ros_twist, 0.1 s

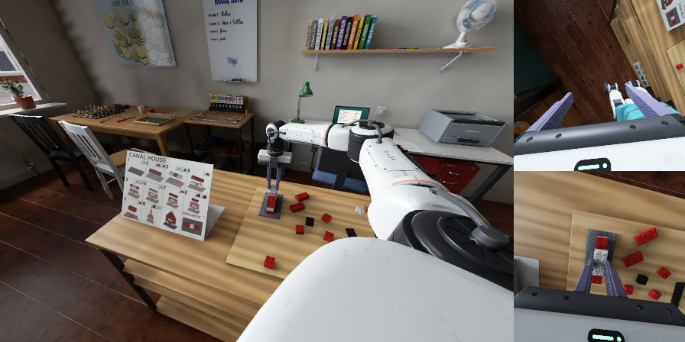R 465 -571 125, 0 0 -100, -89 -46 0, 25. L 359 257 494, 0 0 -100, 0 -100 0, 128. Base. Head -49 33. Camera 128 -68 598, 55 -64 -55, -76 -65 0

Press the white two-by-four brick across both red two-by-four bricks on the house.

right_twist: {linear: {x: 0.000, y: 0.000, z: 0.000}, angular: {x: 0.00, y: 0.00, z: 0.00}}
right_gripper: {position: 0.000}
left_twist: {linear: {x: 0.000, y: 0.000, z: 0.000}, angular: {x: 0.00, y: 0.00, z: 0.00}}
left_gripper: {position: 0.128}
cmd_vel: {linear: {x: 0.000, y: 0.000}, angular: {z: 0.00}}
head: {pan: 0.00, tilt: 0.00}
